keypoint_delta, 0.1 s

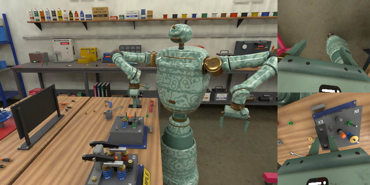R -30 464 1021, 1 100 1, -13 1 -99, 29. L 528 525 831, 0 100 0, -92 0 38, 110. Base. Camera 661, 0 35 94, 100 1 0

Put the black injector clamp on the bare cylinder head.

R498501450494501471504500528 L500500500 B500500500
